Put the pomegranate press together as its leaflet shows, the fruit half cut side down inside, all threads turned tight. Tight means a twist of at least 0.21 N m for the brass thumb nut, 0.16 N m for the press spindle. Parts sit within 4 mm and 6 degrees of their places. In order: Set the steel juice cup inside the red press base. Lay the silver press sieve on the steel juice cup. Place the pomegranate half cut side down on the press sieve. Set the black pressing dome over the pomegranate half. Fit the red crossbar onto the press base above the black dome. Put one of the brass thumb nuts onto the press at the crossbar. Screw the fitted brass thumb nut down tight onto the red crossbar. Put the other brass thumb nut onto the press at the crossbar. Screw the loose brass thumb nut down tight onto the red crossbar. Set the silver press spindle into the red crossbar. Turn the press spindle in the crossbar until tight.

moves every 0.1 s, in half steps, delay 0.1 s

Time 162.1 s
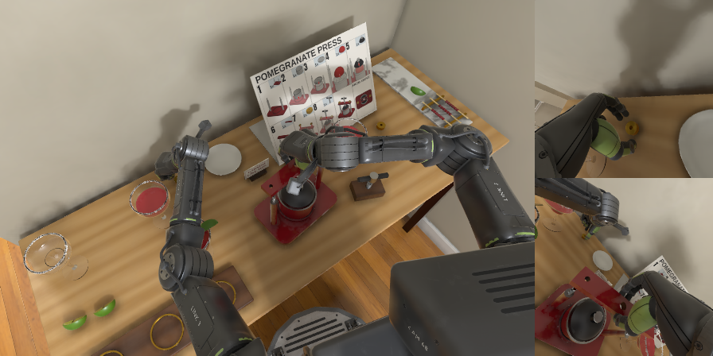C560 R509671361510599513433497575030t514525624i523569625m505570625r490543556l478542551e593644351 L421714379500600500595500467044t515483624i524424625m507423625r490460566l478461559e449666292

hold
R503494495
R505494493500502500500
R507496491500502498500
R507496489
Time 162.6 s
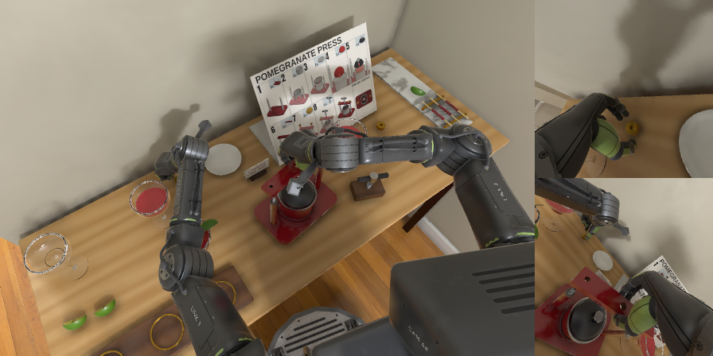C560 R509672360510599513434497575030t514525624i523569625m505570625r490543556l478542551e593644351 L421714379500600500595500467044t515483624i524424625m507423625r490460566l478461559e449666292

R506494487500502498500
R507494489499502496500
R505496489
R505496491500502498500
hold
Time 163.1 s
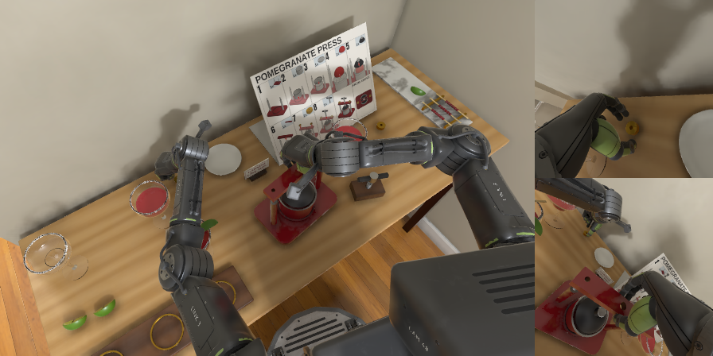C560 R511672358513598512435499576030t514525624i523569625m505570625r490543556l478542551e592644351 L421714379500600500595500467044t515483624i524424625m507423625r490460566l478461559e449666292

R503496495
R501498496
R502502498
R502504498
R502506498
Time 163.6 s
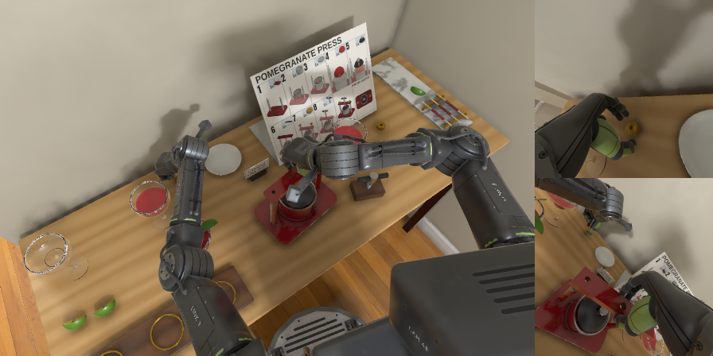C560 R511673357513598512435500576030t514525624i523569625m505570625r490543556l478542551e592644351 L421714379500600500595500467044t515483624i524424625m507423625r490460566l478461559e449666292

R502504498
R502500498
R502496498
hold
hold
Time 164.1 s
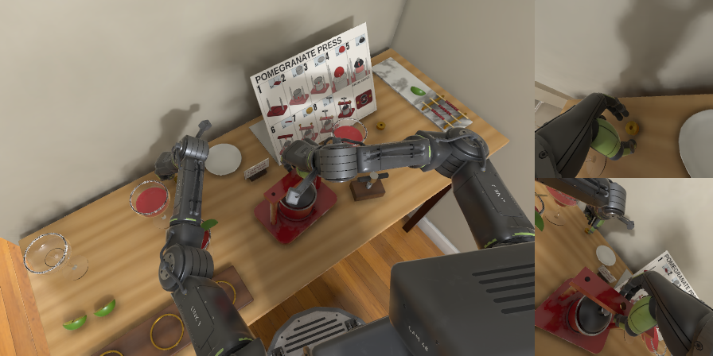C560 R511676357514598512435500576030t514525624i523569625m505570625r490543556l478542551e592646350 L421714379500600500595500467044t515483624i524424625m507423625r490460566l478461559e449666292

R502494498498500500500
Rt504534487m501483494
R504496497498500502500
R504496497499498504500
R504498497497498505500
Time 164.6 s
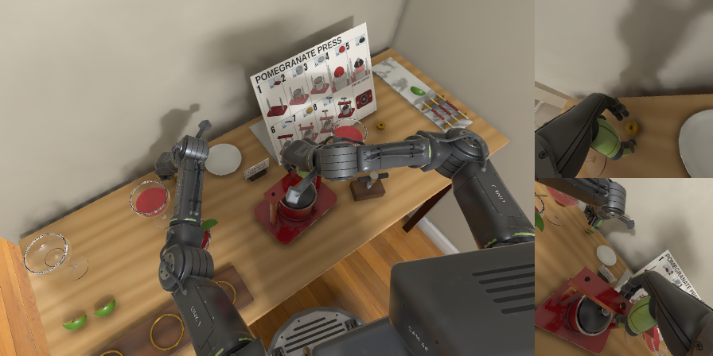C560 R511676357513599511435500576030t514525624i523569625m507570625r490543556l478542551e593646350 L421714379500600500595500467044t515483624i524424625m507423625r490460566l478461559e449666292

R502498498
R502500498496500503500
R502502498
R502502498
R502504498
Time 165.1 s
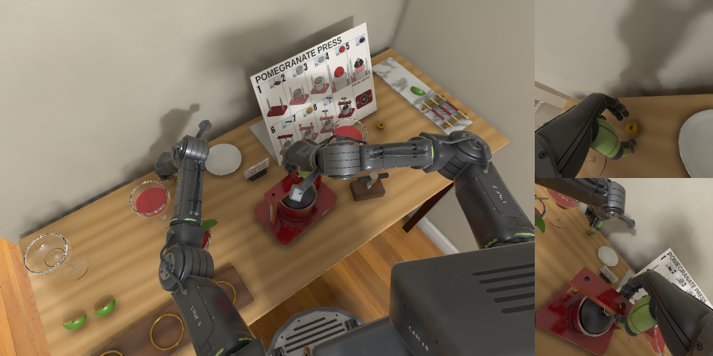C560 R511678358510599508435501576030t515525624i523569625m507570626r490543556l478542551e595648350 L421714379500600500595500467044t515483624i524424625m507423625r490460566l478461559e449666292

R502504498
R502504498
R502504498
R502504498e502500500
R501504496e502500500
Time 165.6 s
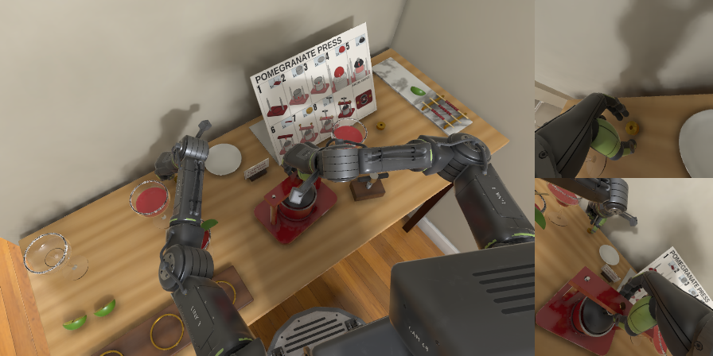C560 R511681358510599508435501576030t515525624i523569625m507570626r490543556l478542551e595650350 L421714379500600500595500467044t515483624i524424625m507423625r490460566l478461559e449666292

R501502496e502502500
R502502498e502504500
R502502498e500502500
R502500498e500502500
R502498498e502502500
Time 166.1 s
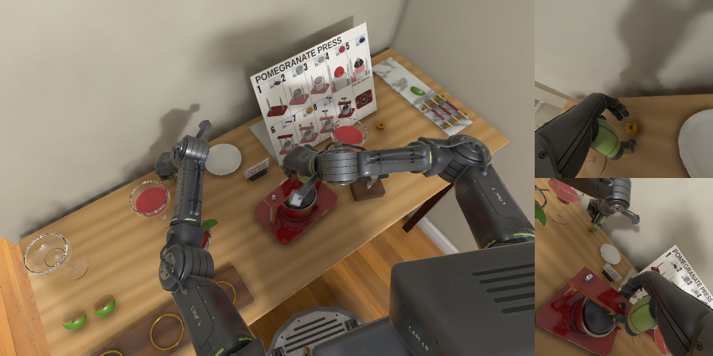C560 R511684358510599508435501576030t515525624i523569625m507570626r490543556l478542551e596651350 L421714379500600500595500467044t515483624i524424625m507423625r490460566l478461559e449666292

R502500498e502502500
R502494498
hold
hold
hold
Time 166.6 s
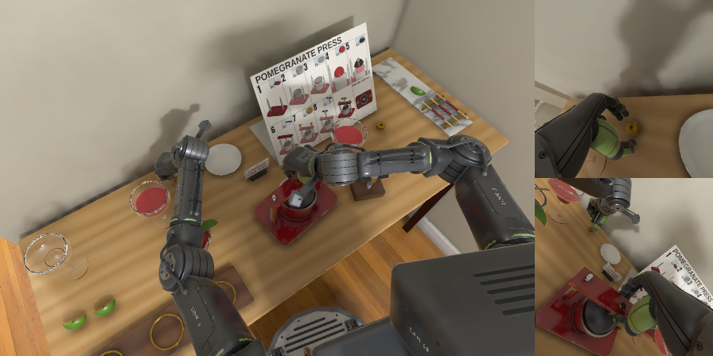C560 R511684358510599508435501576030t515525624i523569625m507569625r490543556l478542551e596651350 L421714379500600500595500467044t515483624i524424625m507423625r490460566l478461559e449666292

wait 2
R502498498t503527491i499486496m499487495 L497494494
Rt501509498i500495499m499495499 L495492491
Rt500499500i500501500m500501500 L495492491
R502494498t500497500i499503500m500503500 L497494492
R502488498t500496500i499505500m501505500
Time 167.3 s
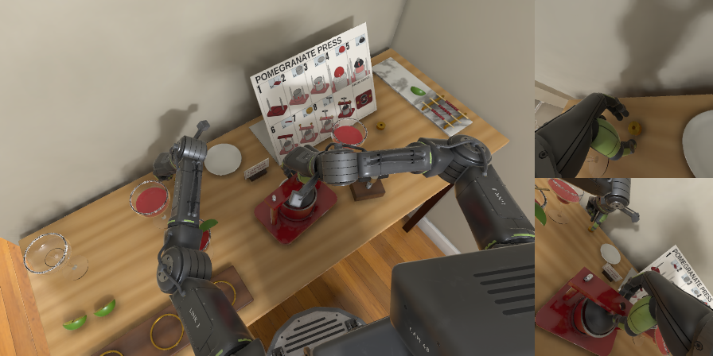C560 R511684358510599508435500576032t515523624i524570625m507570626r490543556l478542551e596651349 L420713378500600500595500467044t515483624i524424625m507423625r490460566l478461559e448666292

R504480497t500492500i500509500m500508500r500499502l500498503 L499496496
R512468498502502502500t500494500i500505500m499505500r500498506l500499503
R524456499503506504500t500497500r500500505l500499504 L502496498
R542446498505512507500i500499500r500499503
R560438498508516511500t500501500r500500502l501498504
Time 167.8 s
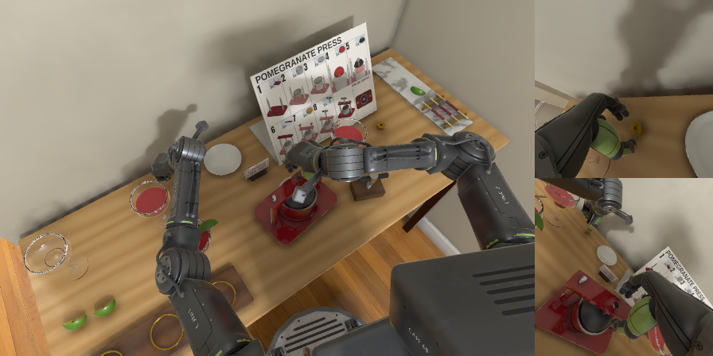C560 R513677357509599509436499577047t515515624i523578625m507578626r490541561l478541554e597648350 L419713377500600500595500467044t515483624i524424625m507423625r490460566l478461559e448666291

R575438500510518515500r500500502
R583446504510522515500r500500502l501499503
R583464516510524515500r500500502
R579482531510522515500r500500502e588498477
R577504546510522515500r500500502
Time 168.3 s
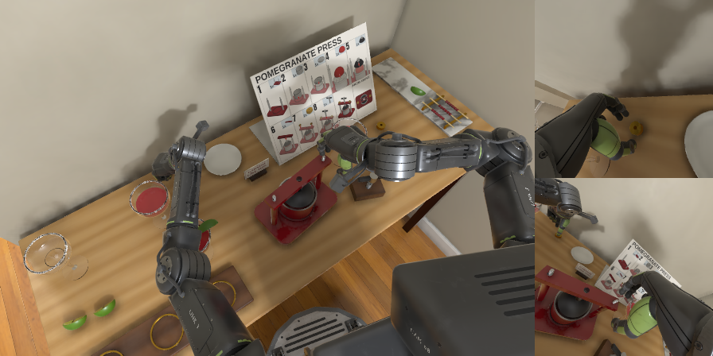C560 R532663359498598518453483587046t515516624i523577625m506578626r490541564l479539559e614644348 L419713377500600500595500467044t515483624i524424625m507423625r490460566l478461559e448666291

R575520558510522515500
R574530564510522513500r500499501
R572532569506522511500
R570532569501522508500
R568532569497522505500e544498469
